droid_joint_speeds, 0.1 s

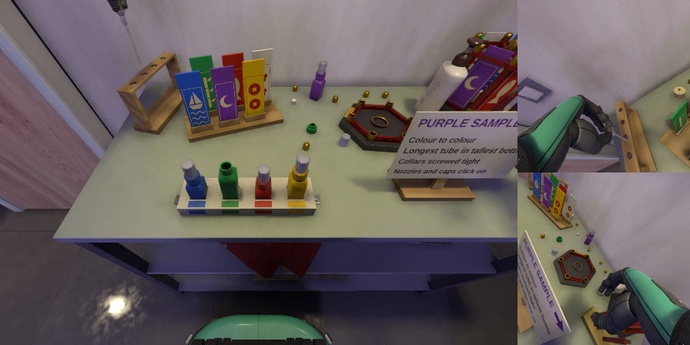R joints 79 65 -22 64 82 -98 -37, 539 -527 1049, -1 1 -100, 87 49 0, 38, tips 15 20 124, 23 73 125, 6 73 125, -10 40 66, -21 39 60. L joints 111 35 -68 54 67 -81 19, 714 294 1097, 1 0 -100, -100 -5 -1, 5, tips 15 -36 124, 24 -55 126, 6 -56 124, -10 -42 58, -22 -41 52. Torso joints 183. Base. Head 0 40. Camera 170 -1 1220, 61 0 -79, 0 -100 0

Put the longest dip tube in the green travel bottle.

[0.00, 0.00, 0.00, -0.03, 0.00, 0.00, -0.02, 0.60, 0.000, 0.000, 0.000, 0.000, 0.000, 0.000, 0.000, 0.000, 0.000, 0.000, 0.000, 0.000, 0.000, 0.000, 0.000, -0.17, 0.36, 0.19, 0.94, 0.32, -0.22, -0.10, 1.00, -0.002, -0.015, 0.003, 0.000, 0.000, 0.000, 0.001, 0.002, 0.009, 0.002, 0.003, -0.010, 0.000, 0.000, 0.000, 0.000, 0.000, 0.000, 0.00, 0.00, 0.00]
